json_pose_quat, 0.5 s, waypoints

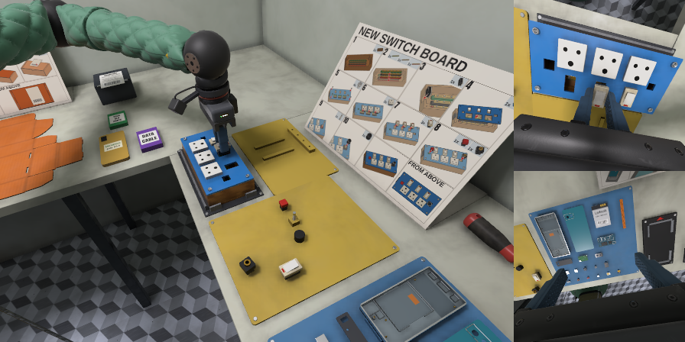R 703 -314 234, 0 0 -100, 0 -100 0, 110. L 600 308 76, 0 0 -100, 1 100 0, 21. Base. Camera 459 -242 489, 28 69 -67, 90 -42 -6
{"right": {"position": [0.703, -0.314, 0.234], "rotation": [0.000, -1.000, 0.000, 0.001], "gripper": 0.110}, "left": {"position": [0.600, 0.308, 0.076], "rotation": [0.001, -0.003, -1.000, -0.001], "gripper": 0.021}, "base": [0.000, 0.000, 0.000]}

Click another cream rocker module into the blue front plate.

{"left": {"position": [0.600, 0.309, 0.065], "gripper": 0.000}}
